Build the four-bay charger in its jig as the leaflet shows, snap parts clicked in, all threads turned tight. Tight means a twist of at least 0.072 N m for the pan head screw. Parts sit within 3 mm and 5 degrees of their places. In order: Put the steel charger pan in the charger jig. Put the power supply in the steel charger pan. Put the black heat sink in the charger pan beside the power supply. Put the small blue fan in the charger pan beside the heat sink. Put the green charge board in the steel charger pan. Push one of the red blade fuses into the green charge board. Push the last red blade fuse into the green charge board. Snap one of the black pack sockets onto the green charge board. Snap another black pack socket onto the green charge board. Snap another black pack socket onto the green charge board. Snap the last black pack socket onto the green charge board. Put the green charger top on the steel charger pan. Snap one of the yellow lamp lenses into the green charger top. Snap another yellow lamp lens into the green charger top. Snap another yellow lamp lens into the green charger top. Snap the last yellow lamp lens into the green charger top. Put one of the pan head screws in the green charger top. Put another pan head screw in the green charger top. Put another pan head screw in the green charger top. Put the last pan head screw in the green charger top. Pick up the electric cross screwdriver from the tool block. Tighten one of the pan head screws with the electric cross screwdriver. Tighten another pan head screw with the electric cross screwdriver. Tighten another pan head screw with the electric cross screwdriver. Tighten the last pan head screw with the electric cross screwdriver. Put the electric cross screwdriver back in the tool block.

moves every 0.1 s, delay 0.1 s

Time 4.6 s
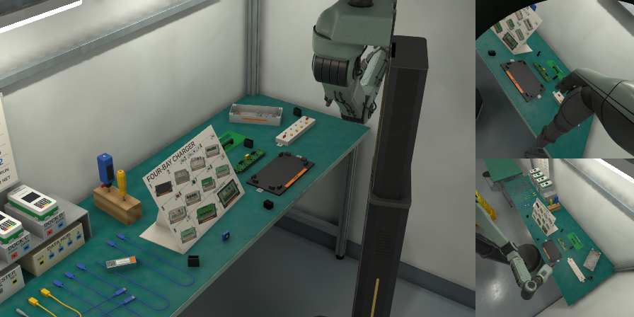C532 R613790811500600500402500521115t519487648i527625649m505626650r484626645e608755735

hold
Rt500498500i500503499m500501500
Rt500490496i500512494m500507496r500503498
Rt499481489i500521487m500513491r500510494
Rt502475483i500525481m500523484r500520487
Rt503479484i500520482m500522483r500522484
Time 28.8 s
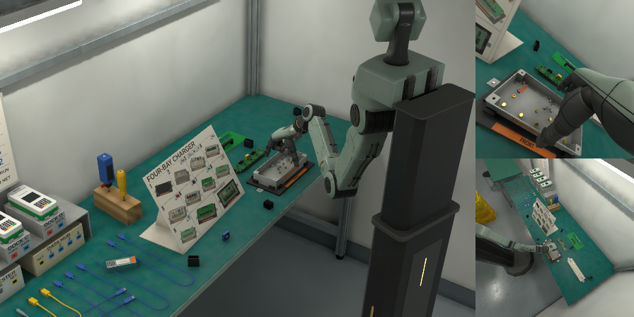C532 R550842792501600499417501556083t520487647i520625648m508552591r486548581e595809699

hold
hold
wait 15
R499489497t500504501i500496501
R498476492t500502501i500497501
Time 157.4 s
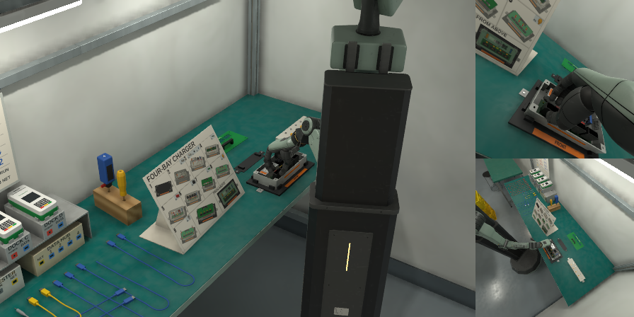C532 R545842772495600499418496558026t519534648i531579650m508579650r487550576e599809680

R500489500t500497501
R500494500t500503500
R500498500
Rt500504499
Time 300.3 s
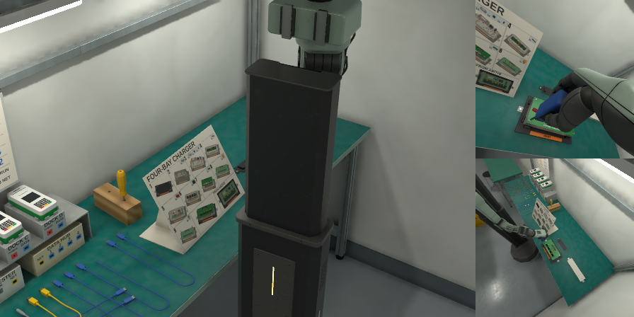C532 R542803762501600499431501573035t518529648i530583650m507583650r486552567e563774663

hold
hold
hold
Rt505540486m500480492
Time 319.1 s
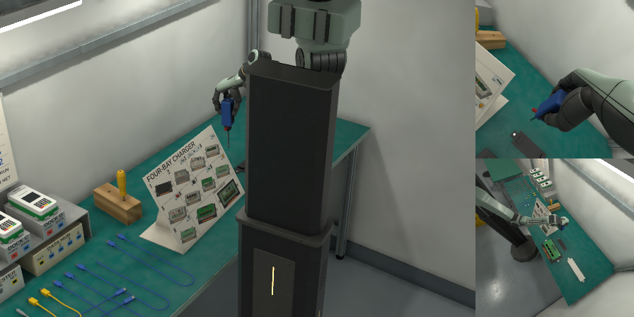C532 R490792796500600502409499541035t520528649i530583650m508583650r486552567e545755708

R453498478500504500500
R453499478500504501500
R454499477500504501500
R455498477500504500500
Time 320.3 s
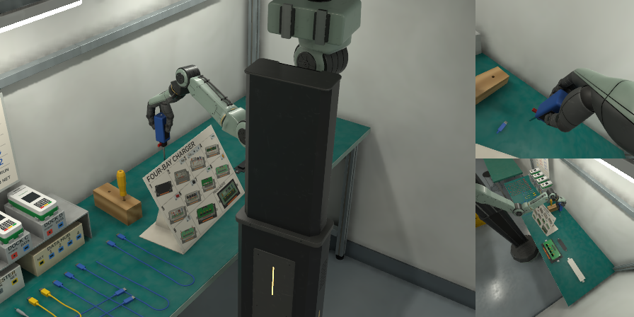C532 R430792763501600501418500557035t519528649i531582650m508583650r486552567e518754692

R457498472500504500500
R457499471500504501500
R458498470501504501500
R459498470501504500500
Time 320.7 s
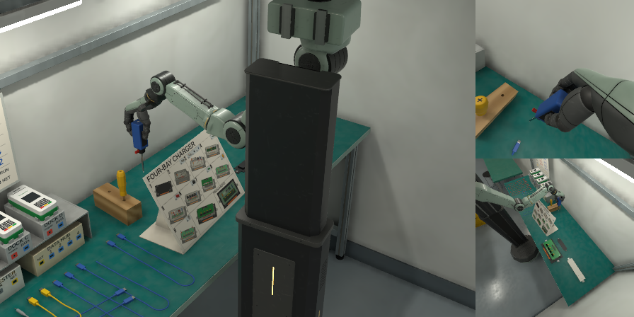C532 R411792751501600501422500563035t519528649i531582650m508583650r486552567e507750687

R459498469500503500500
R459499469500503501500
R462501470500504501500
R466505472500504500500
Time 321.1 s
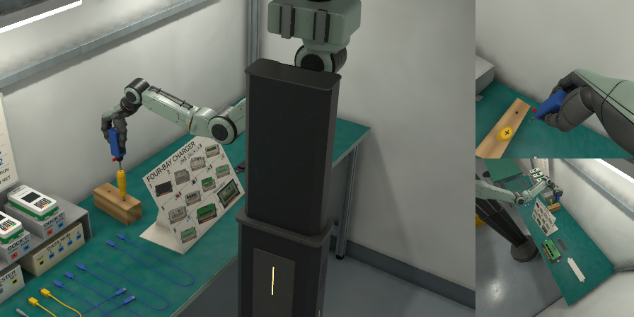C532 R393792737501600501426500567035t519528649i531582650m508583650r486552567e495742682

R476509480
R489511491
R499508499
R502503501500500501500
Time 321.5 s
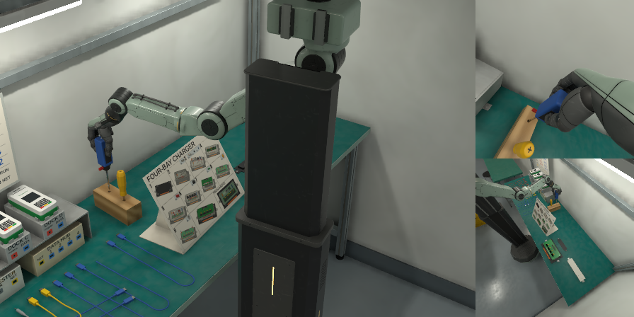C532 R386797731502600501427500568035t519528649i531582650m508583650r486552567e490738680

hold
hold
R500498499
Rt503540485m499480492
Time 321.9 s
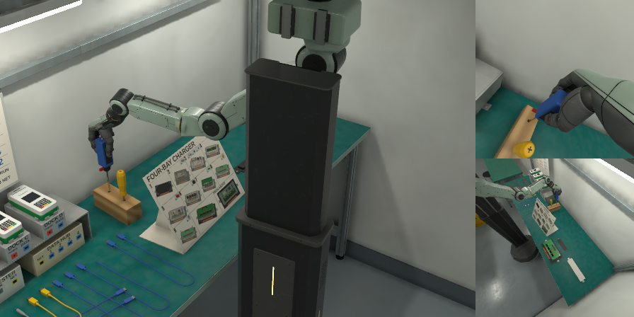C532 R386797732501600501427500568035t519528649i531582650m508583650r486552567e491738680

hold
hold
hold
hold
R500500499500499501500
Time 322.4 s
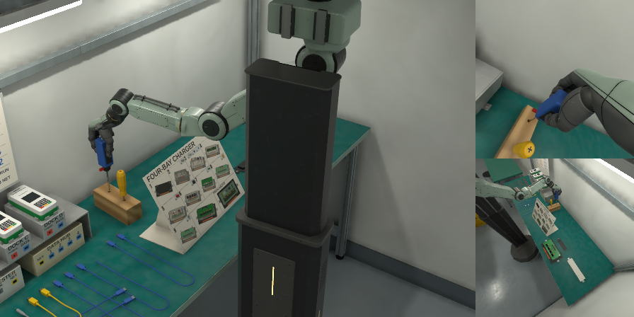C532 R386797732501600501427500568035t519528649i531582650m508583650r486552567e491739680

R501501499501499501500
R502504499
R501506499
R500511499
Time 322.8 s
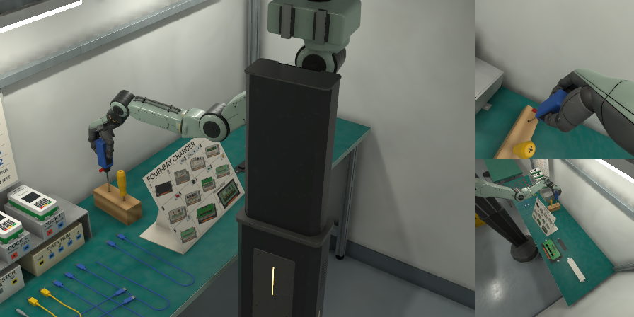C532 R387799731500600502426499568035t519528649i531582650m508583650r486552567e491740680

R500515500
R500519500
R500521500
R501520500
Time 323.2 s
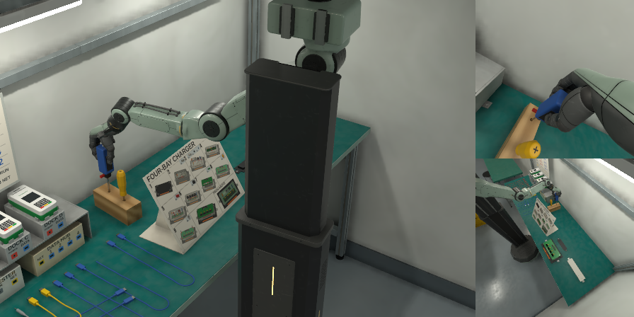C532 R386807731500600502426499568035t519528649i531582650m508583650r486552567e490738680

R501517499
R501512499
R500507499
R500503500
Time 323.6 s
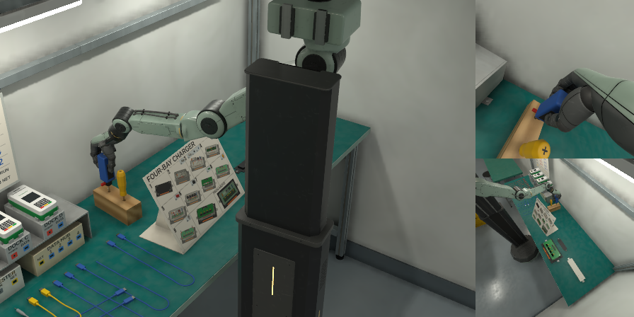C532 R386814731500600502426499568035t519528649i531582650m508583650r486552567e489737680

hold
hold
Rt502531490i498483495m500485494
Rt500511498i499494499m500495498
Rt500499500i500501500m499500500
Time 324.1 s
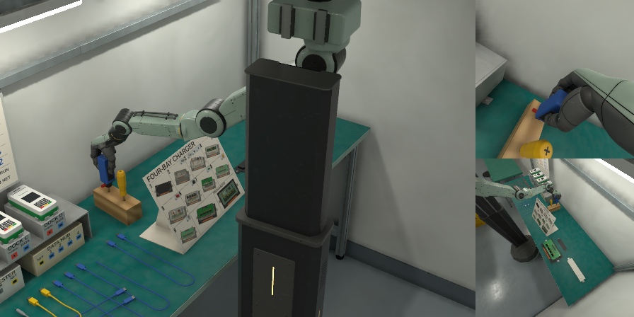C532 R386815731500600502426498568036t519528649i530582650m508583650r486552567e489736681

Rm499501500
Ri500501500m500501500
Rt500500499i500501500
Rt500498500i500503500m500503500
R501497500t500494500i500507500m500507500r500498503
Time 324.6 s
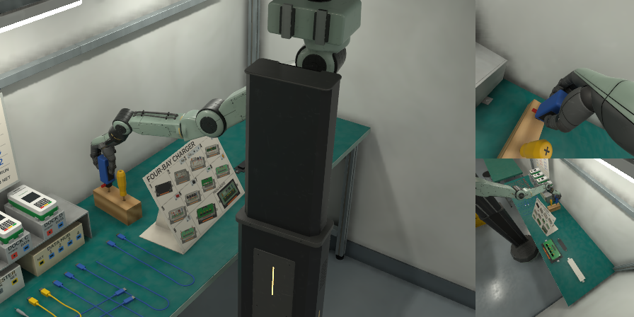C532 R386814731500600502426498568041t519525649i530585650m508586650r486552567e489736681

R501488500t500492500i500509500m500510500r500497507
R501478500t500492500i500510500m500510500r500497508
R500466500t501492500i500510500m500510500r500498508
R501460498i500506500r500499506
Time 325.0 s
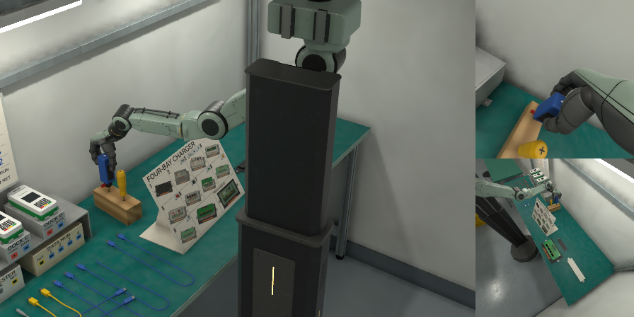C532 R386807731500600502426498568060t519517649i530595650m508596650r486549574e491739680

R501464491500499500500m500503500r500500504
R503473482499497499500m500499500
R505482467499495499500t500499500
R506487454500493500500
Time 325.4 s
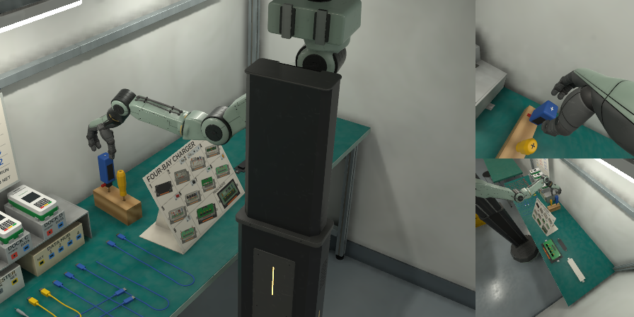C532 R387793726499600502424498565068t520513649i531600650m508600650r486548579e494744676

R508492448500492499500
R508492447500492499500
R508493447499493499500
R508494447499493499500
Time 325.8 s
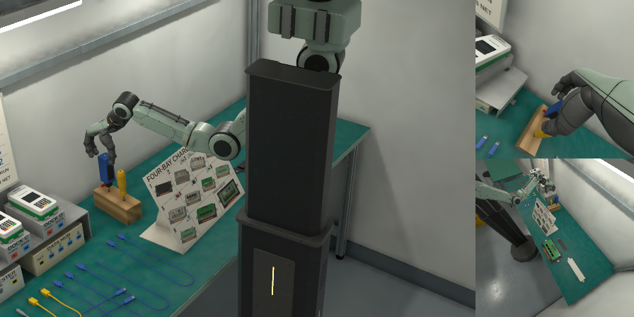C532 R391788703499600503418498556068t520512649i531600650m508600650r486549579e501752666

R508493447499492499500
R508493449499492499500
R506494458499494499500
R504497470499496499500
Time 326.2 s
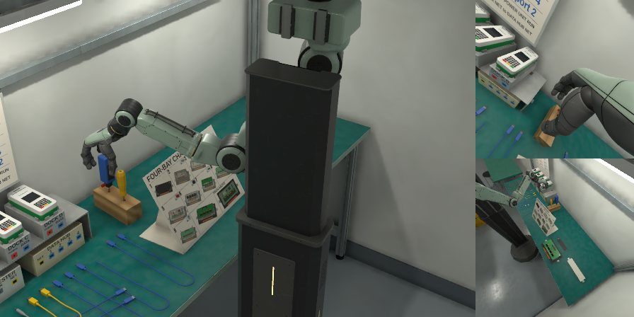C532 R395785681499600502412498547068t520512649i531600650m508600650r486549579e505757658

R502499485500497500500
hold
R500500500
hold
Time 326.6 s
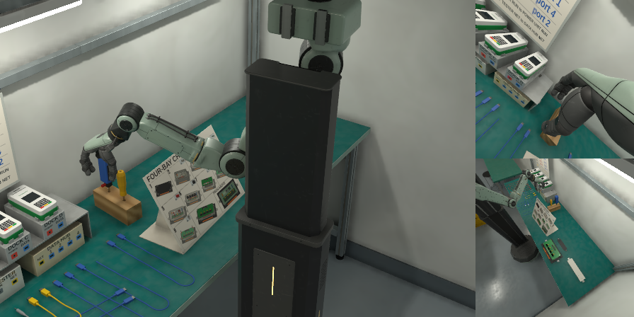C532 R396784676499600502410498544068t520512649i531600650m508600650r486549579e506757656

R500500499
hold
R500500499
R500500499
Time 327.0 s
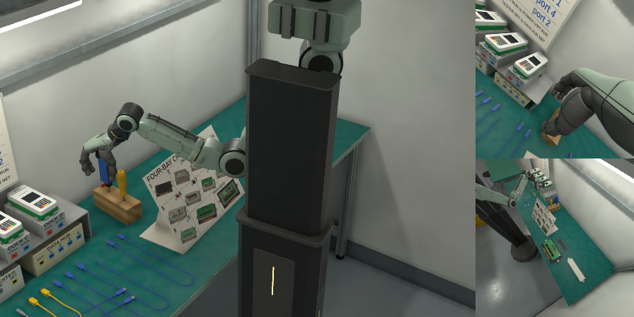C532 R395784676499600502410498544068t520512649i531600650m508600650r486549579e505757656

hold
hold
hold
hold
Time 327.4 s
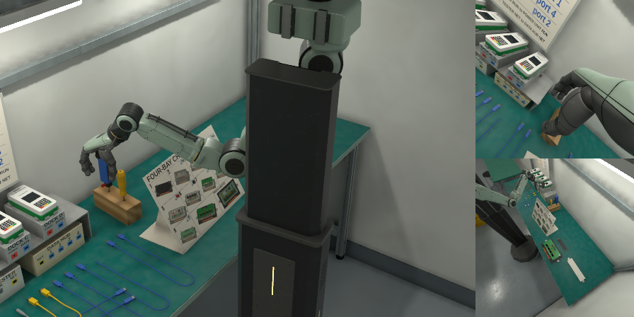C532 R395784675499600502410498544068t520512649i531600650m508600650r486549579e505757656

hold
hold
hold
hold
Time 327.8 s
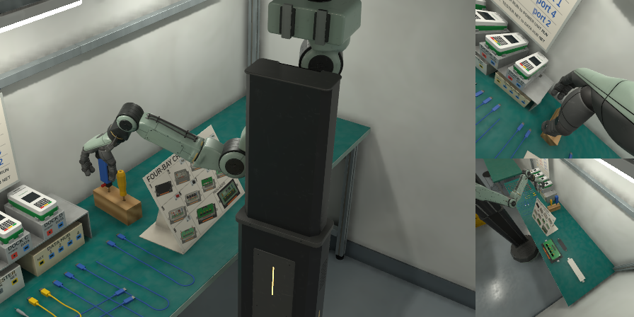C532 R395784675499600502410498544068t520512649i531600650m508600650r486549579e505757656

done
